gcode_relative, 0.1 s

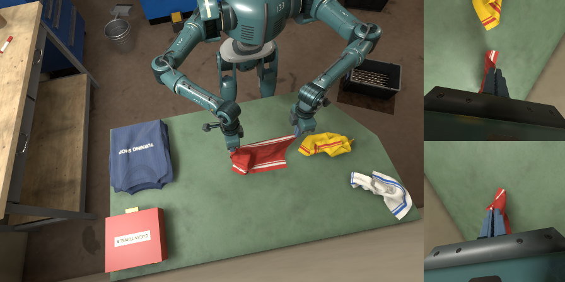R 574 -226 1033, 22 0 -98, -98 1 -22, 3. L 567 41 1035, 21 0 -98, 98 -1 21, 3. Base. Camera 872 -294 1843, -39 -1 -92, 18 98 -8

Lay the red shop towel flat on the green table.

T1 G91 G1 X-12.7 Y0.2 Z-11.3 A0.0 B0.0 C0.0 S6.0
T2 G91 G1 X-12.7 Y0.3 Z-10.8 A0.0 B0.0 C0.0 S5.4
